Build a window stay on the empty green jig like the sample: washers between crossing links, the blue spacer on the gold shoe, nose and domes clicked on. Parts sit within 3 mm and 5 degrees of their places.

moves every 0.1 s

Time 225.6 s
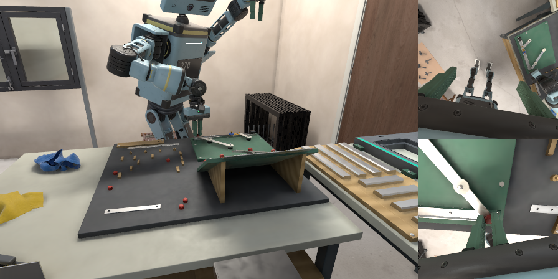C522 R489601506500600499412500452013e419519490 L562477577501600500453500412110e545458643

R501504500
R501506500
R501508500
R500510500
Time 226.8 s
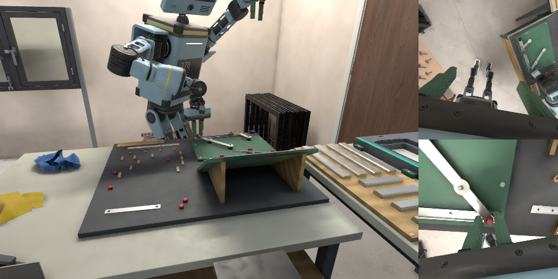C522 R489601506500600499412500452021e419518490 L562477577501600500453500412110e545458643

R498495499500498500500
R495490498500494500500
R485490495500482500500
R475494492500470500508
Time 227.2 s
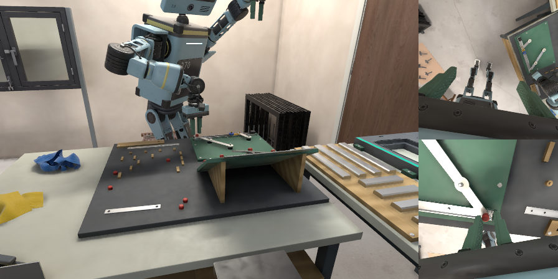C522 R486598505500600499419500441021e415516490 L562477577501600500453500412110e545458643

R469497490501464500500
R469499490501463500500
R469500490500462500500
R469500490500462500500
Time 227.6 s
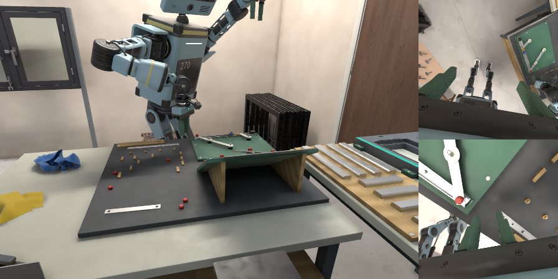C522 R473597501501600499461500408029e401513493 L561477577501600500453500412110e545458643

R469501490500462500500
R471503490500464500500
R480507493500472501500
R489511496500482501500
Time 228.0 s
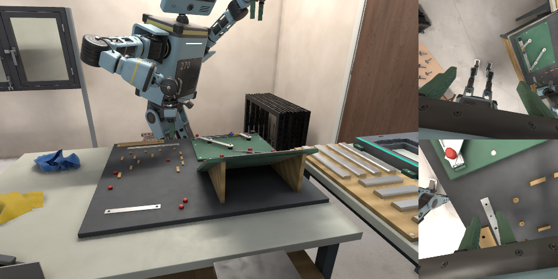C522 R462598497501600499507499400029e392510498 L561477577501600500453500412110e545458643

R496509498500491500500
R499504499500497500500
R500500500
hold
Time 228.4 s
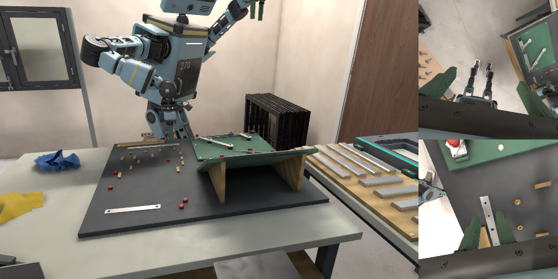C522 R460601497500600500519499402029e392510498 L562477577501600500453500412110e545458643

hold
hold
R501508500
R502515501
R501516501
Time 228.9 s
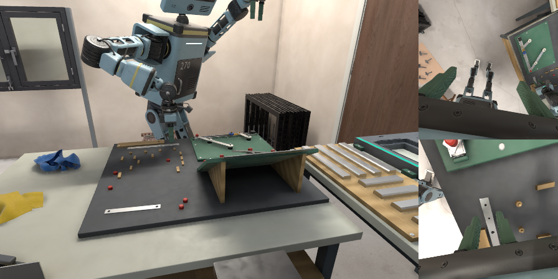C522 R460604497500600499519499402029e393511497 L561477577501600500453500412110e545458643

R500514500
R500510500
R500506500
R500503500
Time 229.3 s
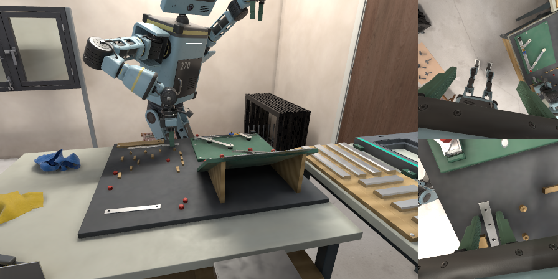C522 R461608497500600500519499402029e395512496 L562477577501600500453500412110e545458643

hold
hold
R500500500500500500471
hold
hold
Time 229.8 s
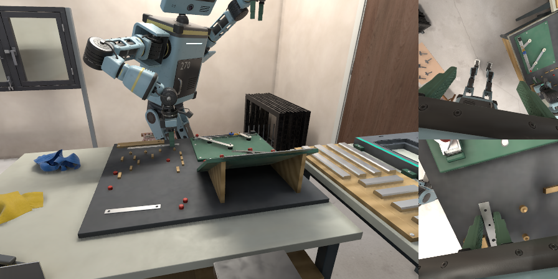C522 R461609497500600500519499402017e395512496 L562477577501600500453500412110e545458643

hold
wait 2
R499500495
R498500490
R498500487
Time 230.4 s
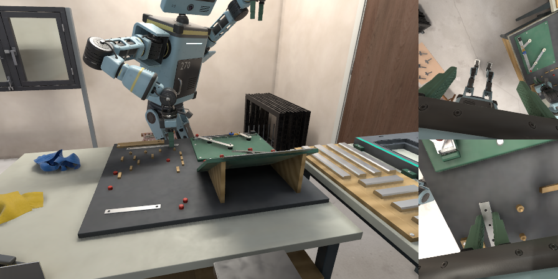C522 R460609495500600499519499402016e395512496 L562477577501600500453500412110e545458643

R498500489
R499500493
hold
hold
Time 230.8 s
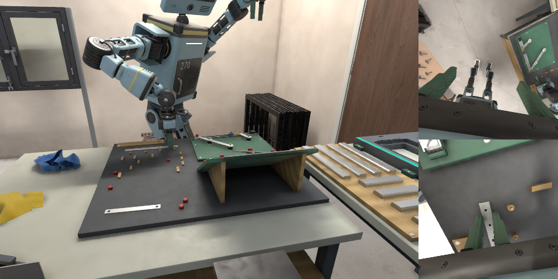C522 R460609492501600500519499402016e395512496 L562477577501600500453500412110e545458643

hold
R500500500500500500510
hold
hold
hold
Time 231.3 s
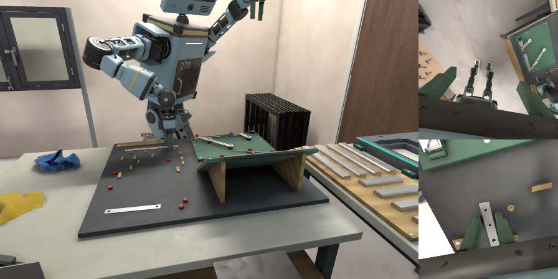C522 R460609492501600499519499402026e395512496 L562477577501600500453500412110e545458643

R498497500500503500500
R497491500500508500500
R495489499500518500500
R492492498500529500500
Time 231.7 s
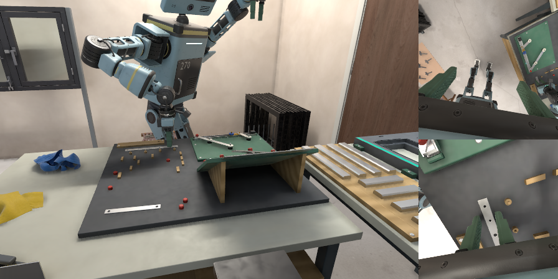C522 R458606491501600499505499400026e392510497 L562477577501600500453500412110e545458643

R490495497500537500503
R490496497500539500500
R490496498500539500500
R490496498500539500500e489498505
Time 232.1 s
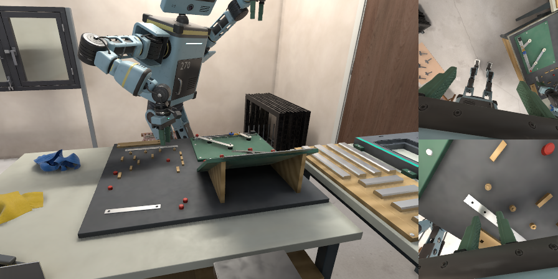C522 R454604490501600499451500413029e389508499 L562477577501600500453500412110e545458643

R490497498500539500500e489499505
R489497498500539500500e490499506
R490496497500539500500
R488498499501540501500
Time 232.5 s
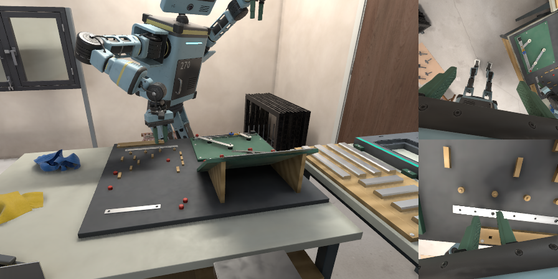C522 R449602490500600499411500455029e384507502 L561477577501600500453500412110e545458643

R490496498500539500500
R489496497500539500500
R489497498500539500500
R489497498500539500500e491501507
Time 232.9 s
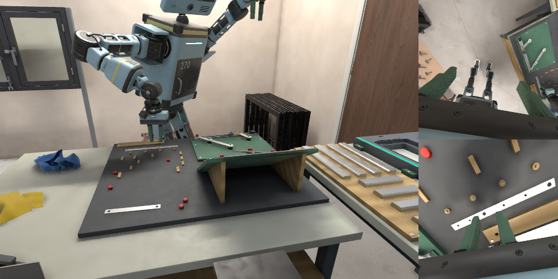C522 R445601489500600500400500504029e381506504 L562477577501600500453500412110e545458643

R490497498500539500500
R490496497500539500500
R489497498500539500500
R489497498500539500500
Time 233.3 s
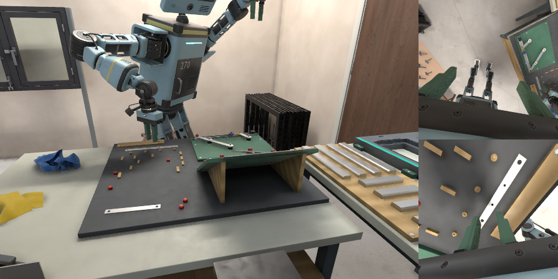C522 R440599488500600500424501564029e376505507 L562477577501600500453500412110e545458643

R489498498500539500500e492499507
R489499498500539500500e493502507
R491502498500533500500e493502506
R495506499500524500500
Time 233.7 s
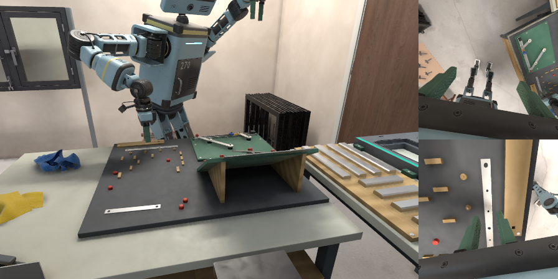C522 R436599487501600500469500595029e373505510 L562477577501600500453500412110e545458643

R498506499500514500500
hold
R500501500500501501500
R500500500
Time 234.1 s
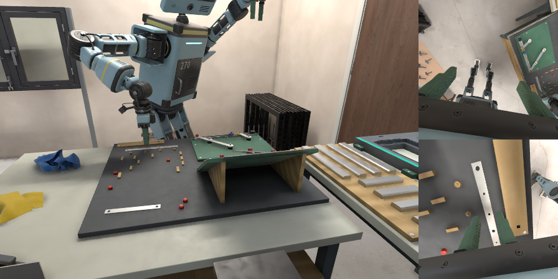C522 R435601487500600500481500598029e374505510 L562477577501600500453500412110e545458643

hold
R500504500
R499512500
R499516500
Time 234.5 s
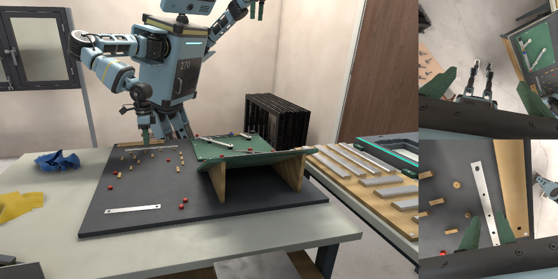C522 R435602487500600500481500598029e375505509 L562477577501600500453500412110e545458643

R500515500
R500511500499500499500
R500508500
hold
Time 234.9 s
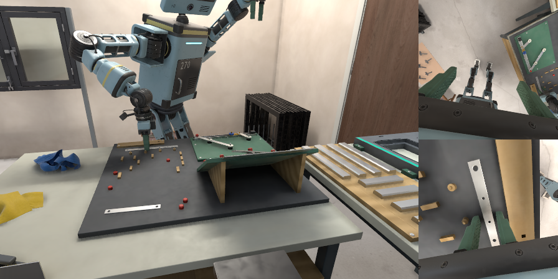C522 R435608487501600499481501598029e377506507 L562477577501600500453500412110e545458643

R500502500
R500501500500500500471
hold
hold
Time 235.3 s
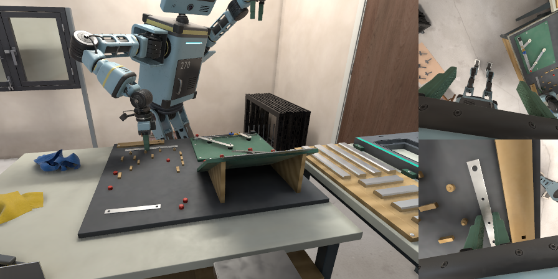C522 R435609487501600499481501598017e377506507 L562477577501600500453500412110e545458643

hold
hold
hold
R501490500
R501480500
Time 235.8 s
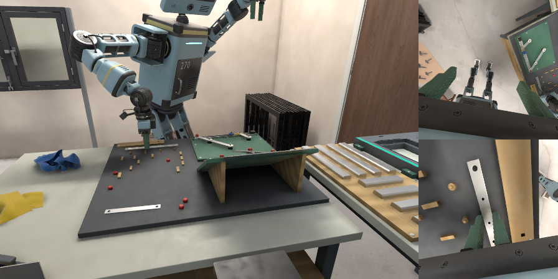C522 R435606487501600499481501598016e376506507 L562477576501600500453500412110e545458643

R500476500
R500478500
R500487500
hold
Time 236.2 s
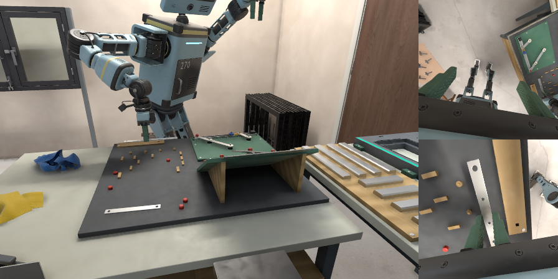C522 R435599487501600499481501598016e373504511 L562477577501600500453500412110e545458643

hold
R500500500
hold
B500497502
B500492506
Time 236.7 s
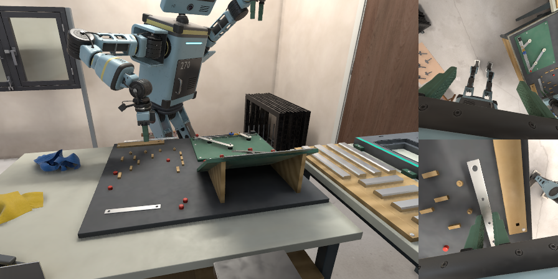C522 R435599486500600499481501598016e373504510 L562477577501600499453500412110e545458643

B500487510
B500482513
B500477517
B500472520
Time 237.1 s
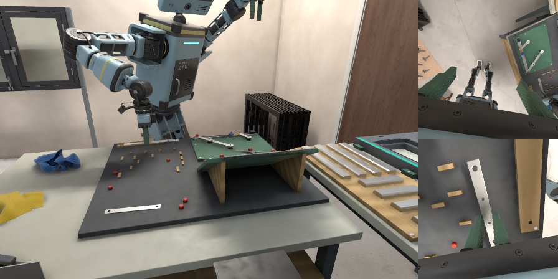C522 R438599478501600499476501597016e374504501 L560477574501600500457500410110e541458640

B501469523
B501467525
B501465526
B500464526
